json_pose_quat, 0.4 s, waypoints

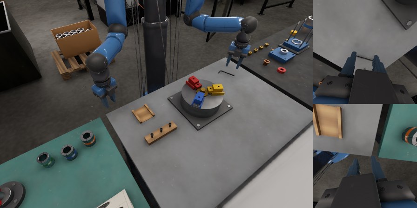R 451 -311 107, -1 -1 -100, 68 -74 0, 34. L 299 375 119, 0 0 -100, -59 -81 0, 46. Base. Camera 1010 -177 715, -64 10 -76, 17 99 -1
{"right": {"position": [0.451, -0.311, 0.107], "rotation": [0.001, 0.932, 0.363, -0.004], "gripper": 0.034}, "left": {"position": [0.299, 0.375, 0.119], "rotation": [0.001, -0.951, 0.311, -0.001], "gripper": 0.046}, "base": [0.000, 0.000, 0.000]}

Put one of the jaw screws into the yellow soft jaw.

{"right": {"position": [0.516, -0.181, 0.095], "rotation": [0.001, 0.878, 0.478, 0.000]}}
